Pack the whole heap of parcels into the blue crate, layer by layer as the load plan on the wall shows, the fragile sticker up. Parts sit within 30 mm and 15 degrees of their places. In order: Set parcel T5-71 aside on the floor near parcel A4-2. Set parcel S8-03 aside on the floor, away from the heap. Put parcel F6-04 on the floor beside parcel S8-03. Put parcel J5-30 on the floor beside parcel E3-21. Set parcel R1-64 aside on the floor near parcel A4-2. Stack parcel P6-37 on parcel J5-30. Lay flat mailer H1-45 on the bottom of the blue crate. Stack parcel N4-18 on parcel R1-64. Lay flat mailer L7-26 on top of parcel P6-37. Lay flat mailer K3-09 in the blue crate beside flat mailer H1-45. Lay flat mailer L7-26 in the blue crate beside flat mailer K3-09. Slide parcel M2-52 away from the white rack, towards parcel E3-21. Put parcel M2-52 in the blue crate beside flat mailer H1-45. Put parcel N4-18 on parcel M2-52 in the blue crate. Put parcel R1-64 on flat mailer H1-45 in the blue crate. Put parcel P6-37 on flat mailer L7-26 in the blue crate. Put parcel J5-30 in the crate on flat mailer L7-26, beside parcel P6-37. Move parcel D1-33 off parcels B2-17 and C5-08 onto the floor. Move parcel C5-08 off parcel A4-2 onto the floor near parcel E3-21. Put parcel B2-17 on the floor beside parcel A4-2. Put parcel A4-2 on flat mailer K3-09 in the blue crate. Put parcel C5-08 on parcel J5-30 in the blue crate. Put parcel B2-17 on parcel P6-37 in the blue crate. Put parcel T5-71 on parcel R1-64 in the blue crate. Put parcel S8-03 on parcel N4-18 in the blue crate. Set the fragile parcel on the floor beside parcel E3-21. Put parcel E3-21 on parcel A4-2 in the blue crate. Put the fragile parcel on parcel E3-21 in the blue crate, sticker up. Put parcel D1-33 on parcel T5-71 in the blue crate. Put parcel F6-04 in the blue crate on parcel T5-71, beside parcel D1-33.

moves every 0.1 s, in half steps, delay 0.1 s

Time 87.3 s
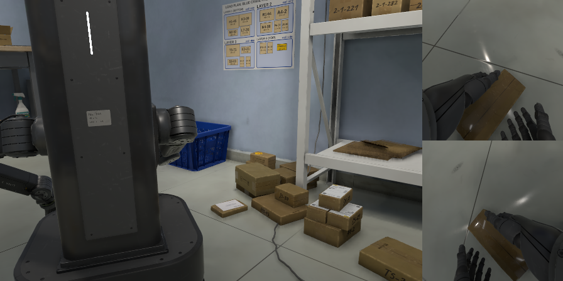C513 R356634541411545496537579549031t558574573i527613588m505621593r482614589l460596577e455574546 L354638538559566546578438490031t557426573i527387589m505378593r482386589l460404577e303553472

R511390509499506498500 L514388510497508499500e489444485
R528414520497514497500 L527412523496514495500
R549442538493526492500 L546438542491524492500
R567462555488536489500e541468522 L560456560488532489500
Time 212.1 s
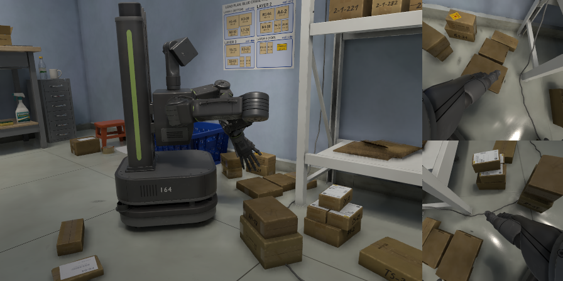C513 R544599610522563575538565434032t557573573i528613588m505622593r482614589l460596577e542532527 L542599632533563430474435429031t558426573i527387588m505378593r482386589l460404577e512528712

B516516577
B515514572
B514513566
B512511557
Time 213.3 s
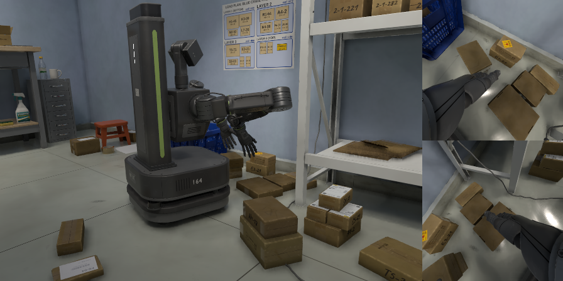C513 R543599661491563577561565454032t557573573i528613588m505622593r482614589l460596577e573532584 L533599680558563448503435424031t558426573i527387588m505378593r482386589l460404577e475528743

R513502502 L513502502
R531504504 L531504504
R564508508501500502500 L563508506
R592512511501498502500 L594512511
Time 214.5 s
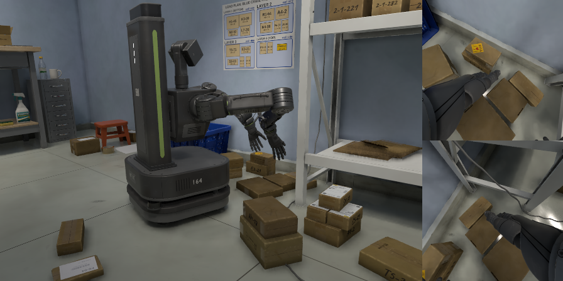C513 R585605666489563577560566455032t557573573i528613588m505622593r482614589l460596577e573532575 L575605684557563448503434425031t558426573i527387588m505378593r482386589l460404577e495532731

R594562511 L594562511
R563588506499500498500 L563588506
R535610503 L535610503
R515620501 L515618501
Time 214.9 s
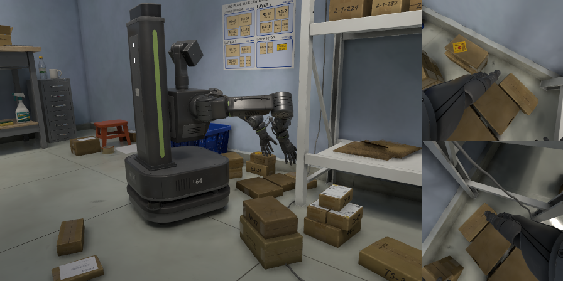C513 R600615667489563577561565455032t557573573i528613588m505622593r482614589l460596577e573537579 L590615686558563448503435424031t558426573i527387588m505378593r482386589l460404577e503540722

R504604499 L504604501
R497580499 L499580503
R497546499 L498548501
R498524501
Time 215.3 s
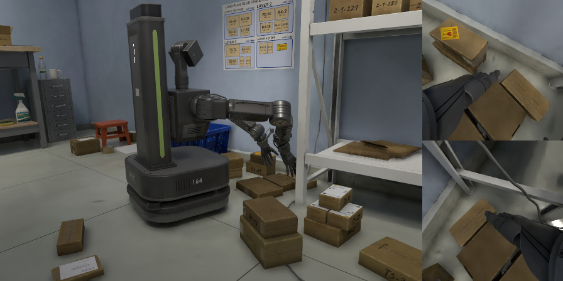C513 R601630667490563577561565455032t557573573i528613588m505622593r482614589l460596577e573547583 L591630686558563448503435424031t558426573i527387588m505378593r482386589l460404577e506551717

hold
R498502501
hold
hold
R498524501 L497524499
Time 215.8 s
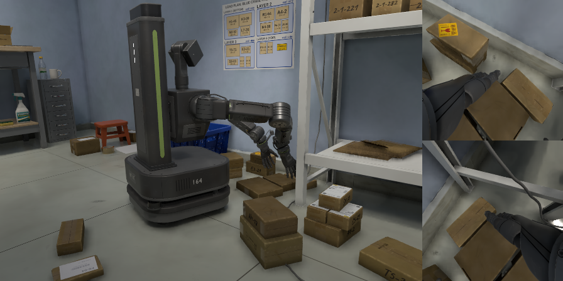C513 R601632667490563577561565455032t557573573i528613588m505622593r482614589l460596577e573549584 L591632686558563448503435424031t558426573i527387588m505378593r482386589l460404577e506553716

R496550501e494528521 L497550499500498500500
R496564501 L496564499e499556477
R496562501 L496564501e495558479
R497560499 L496560501
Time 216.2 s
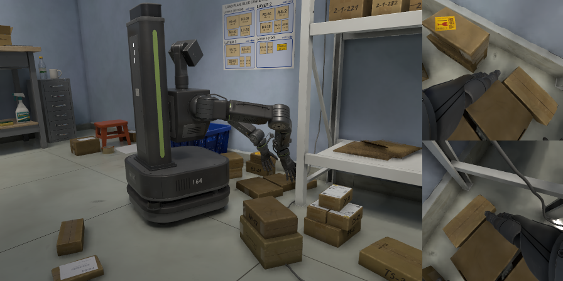C513 R601638667490563577561565455032t557573573i528613588m505622593r482614589l460596577e572552586 L591638686558563449503435424031t558426573i527387588m505378593r482386589l460404577e506557714

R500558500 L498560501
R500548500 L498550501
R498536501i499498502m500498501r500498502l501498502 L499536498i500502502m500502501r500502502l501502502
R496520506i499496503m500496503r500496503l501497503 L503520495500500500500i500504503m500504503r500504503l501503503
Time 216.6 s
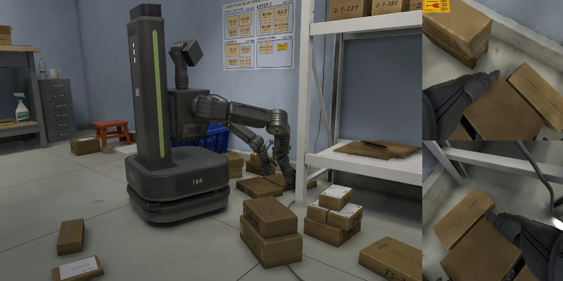C513 R601647667490563577561565455032t557573573i528613588m505622593r482614589l460596577e571558589 L591647686558563449504435424031t558426573i527387588m505378593r482386589l460404577e505565711

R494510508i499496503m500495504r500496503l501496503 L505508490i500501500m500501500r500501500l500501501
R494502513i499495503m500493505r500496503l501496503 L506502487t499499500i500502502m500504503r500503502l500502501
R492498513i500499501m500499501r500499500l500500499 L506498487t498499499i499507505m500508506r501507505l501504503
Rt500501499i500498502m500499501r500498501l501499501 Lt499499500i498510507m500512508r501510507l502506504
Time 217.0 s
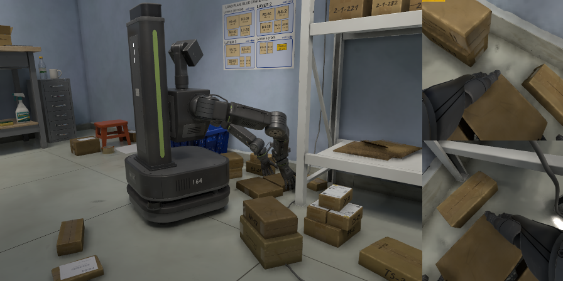C513 R600650668490563577561565455026t557573573i527609592m505616597r482610593l461592581e570560591 L591650685558563449504435424028t557426573i527389590m505382595r482389591l461406579e506567708

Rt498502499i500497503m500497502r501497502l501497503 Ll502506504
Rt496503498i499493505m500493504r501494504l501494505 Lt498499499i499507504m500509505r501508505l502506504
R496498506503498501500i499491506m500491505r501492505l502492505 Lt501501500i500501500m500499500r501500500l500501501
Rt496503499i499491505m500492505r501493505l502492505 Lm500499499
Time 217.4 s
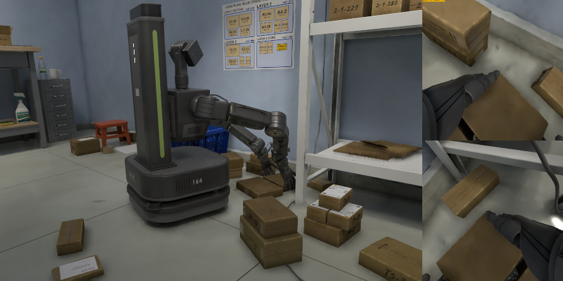C513 R600650669490564576561564454024t556575572i527609592m505615598r483609593l462594580e570560592 L591650685558564450505436424020t556425573i527394594m505389601r483395596l462410582e506567708

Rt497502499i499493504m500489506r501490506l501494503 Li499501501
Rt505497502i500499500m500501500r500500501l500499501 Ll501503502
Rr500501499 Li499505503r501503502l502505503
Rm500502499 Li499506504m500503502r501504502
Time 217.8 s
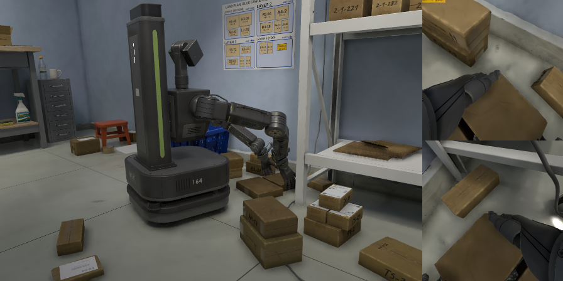C513 R600650669490564576561564454018t553577571i526605594m505611601r483605596l462589583e570560591 L591650685558564450505436423025t557426573i527391592m505385598r483391594l461407581e506567708

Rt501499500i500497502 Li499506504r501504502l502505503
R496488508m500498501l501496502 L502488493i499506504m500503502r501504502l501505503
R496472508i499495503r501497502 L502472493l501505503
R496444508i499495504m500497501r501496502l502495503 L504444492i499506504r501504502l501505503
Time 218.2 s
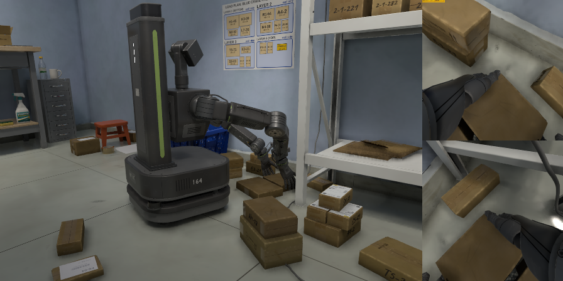C513 R600650669490564576561564454025t558574573i527608592m505615599r483608594l462592581e570560591 L591650685558564450504436424023t557426573i527393593m505387599r483393594l462409582e506567708

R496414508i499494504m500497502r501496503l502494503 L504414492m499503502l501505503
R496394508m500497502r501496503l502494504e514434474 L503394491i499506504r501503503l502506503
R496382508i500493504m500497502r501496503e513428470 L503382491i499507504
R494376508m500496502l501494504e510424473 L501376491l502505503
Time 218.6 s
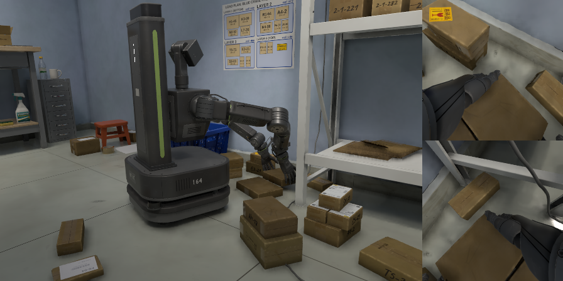C513 R600640669490564576561564454024t558574573i526607593m505614599r483607595l462591581e572553588 L591640685558564450505436423023t557426573i527394594m504387600r483394595l462410582e506560712

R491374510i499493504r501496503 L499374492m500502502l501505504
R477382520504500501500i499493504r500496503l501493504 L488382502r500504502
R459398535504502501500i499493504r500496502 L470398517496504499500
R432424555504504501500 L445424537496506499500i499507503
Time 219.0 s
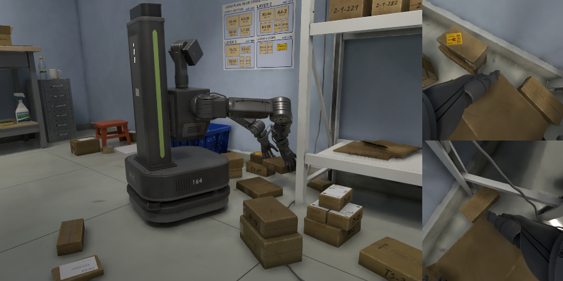C513 R600622669490564576561564454023t558574573i526606594m505612600r483607595l462590582e573542583 L591622685558564450505436423022t557426573i527394594m505387600r483394596l462410582e505548719

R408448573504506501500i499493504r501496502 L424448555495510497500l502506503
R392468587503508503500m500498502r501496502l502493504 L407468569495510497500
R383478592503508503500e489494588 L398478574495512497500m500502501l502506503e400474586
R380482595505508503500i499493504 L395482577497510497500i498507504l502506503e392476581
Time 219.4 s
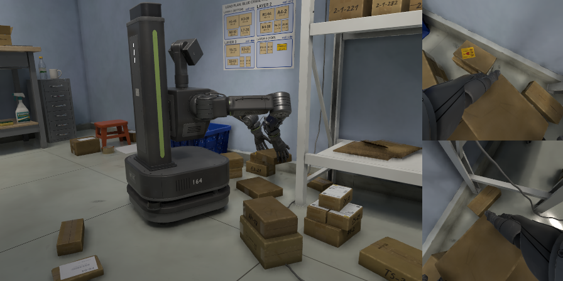C513 R589612677493564576560564452022t558574573i526606594m505612600r483606595l462590582e573537588 L581612694556564448503436423022t557426573i527395594m505388601r483394596l462410583e495541731

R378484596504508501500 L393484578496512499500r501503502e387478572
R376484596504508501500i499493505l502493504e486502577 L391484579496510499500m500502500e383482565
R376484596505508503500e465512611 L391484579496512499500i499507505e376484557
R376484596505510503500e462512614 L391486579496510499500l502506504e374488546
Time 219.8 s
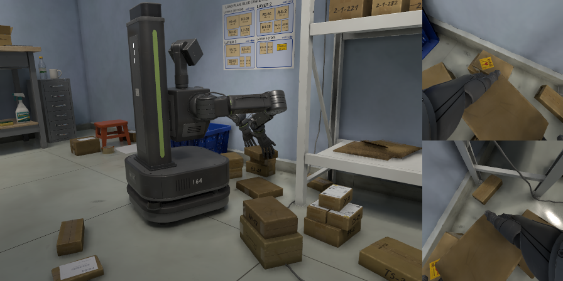C513 R572610690497564576558564449022t558574573i526606594m505612600r483606595l462590582e571537603 L564610707554564445499436423022t557426573i526394594m505388600r483394596l462411582e478537742

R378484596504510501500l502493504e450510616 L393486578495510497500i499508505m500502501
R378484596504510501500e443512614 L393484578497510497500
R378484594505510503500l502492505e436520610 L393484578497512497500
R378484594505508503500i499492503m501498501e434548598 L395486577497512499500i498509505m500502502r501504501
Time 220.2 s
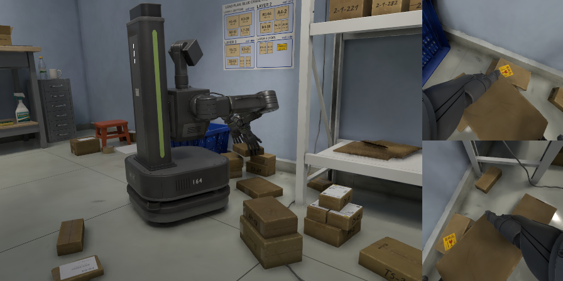C513 R554608704501564576555563446022t558574573i526605595m505612600r483605595l462590582e564538620 L547608721551564443495436423022t557426573i527394594m505388599r483394596l462410583e458535749

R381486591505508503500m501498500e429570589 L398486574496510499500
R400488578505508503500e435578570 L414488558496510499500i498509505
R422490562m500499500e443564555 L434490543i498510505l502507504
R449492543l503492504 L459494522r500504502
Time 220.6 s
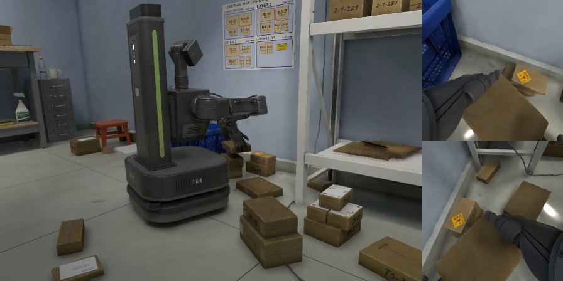C513 R537606716504565576552564443022t558574573i526605594m505612600r483605596l462590583e555545634 L532606734548564440491436424022t557426573i526394594m505387600r483395595l462410583e438535751

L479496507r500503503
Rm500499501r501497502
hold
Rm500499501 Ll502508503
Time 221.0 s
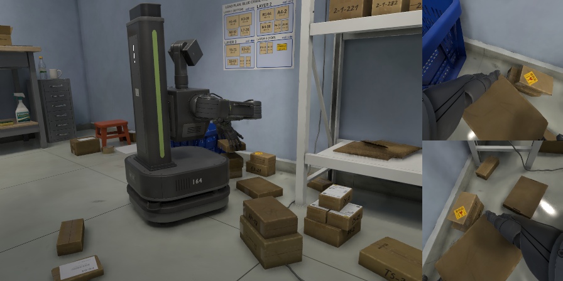C513 R532606721505565576551564442022t558574573i526605594m505612600r483605595l462590583e550550638 L526606739547564440490436424022t557426573i526394594m505387600r483394595l462410583e432536750

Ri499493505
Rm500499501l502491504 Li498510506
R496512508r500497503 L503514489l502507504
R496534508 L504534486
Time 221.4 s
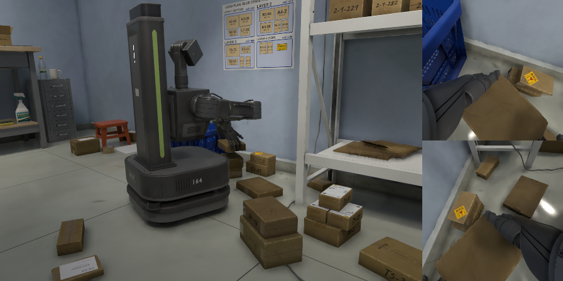C513 R531606721505565576551564442023t558574573i526606594m505612600r483606595l463590582e550550638 L526606739547565440490436424022t557426573i526394594m505388600r483394596l463411582e432536750

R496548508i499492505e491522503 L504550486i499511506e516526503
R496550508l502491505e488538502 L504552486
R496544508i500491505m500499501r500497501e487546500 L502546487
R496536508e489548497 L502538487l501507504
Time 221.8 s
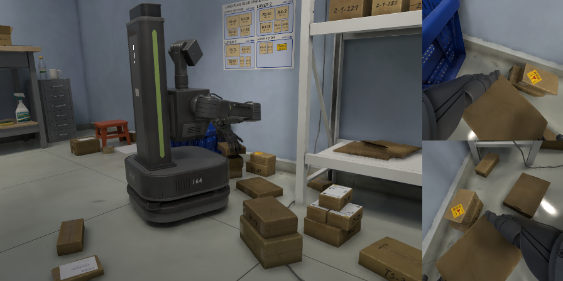C513 R531612721505564576551564442023t558574573i526606594m505613600r483606596l462590582e549553638 L526612739546565439490436424022t557426573i527394594m505388600r483394596l463411582e434538751

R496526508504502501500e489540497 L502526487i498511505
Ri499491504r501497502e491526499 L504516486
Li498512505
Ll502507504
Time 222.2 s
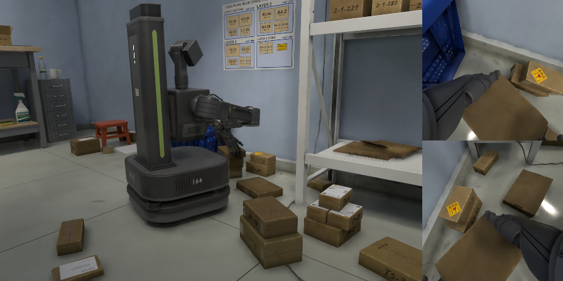C513 R531617721506565576551564442022t558574573i526605595m505612600r483606596l462590582e548559637 L526617739547565440490436424022t557426573i526395594m505388600r483394596l462411583e435540751

hold
hold
R498498507i500495502m500503498r500501499l502494504 L503498491i499507505m501498499r500500499l501504503
R497498505i500497502m500505496r500502498l502495503 L502498493i499506504m501497498r500499499l501503502
R499498503i501500500m500507495r499505496l501497502 L501498496i500503503m501494495r500495496l500500501
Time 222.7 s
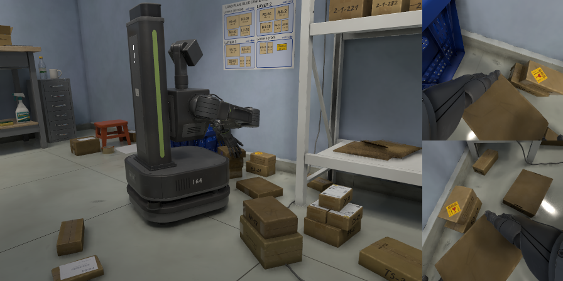C513 R531617721506565576551564442023t558574573i526605594m505614599r483607595l462590582e548559637 L526617738547564439490436424023t557426573i526394594m505387600r483394595l462410582e435540751

R499498498i501499501m500503498r500503497l501496503 L500498500i500505503m500496497r500497498l500502501
R501498496i501503498m500504496r499506495l500500501 L499498503497502499500i501500500m499494495r499493495l499498498
R503496495i501504497l500501500 L497496505i500499499
R503488495i501505497l499502498 L499488503i500497498l499496497
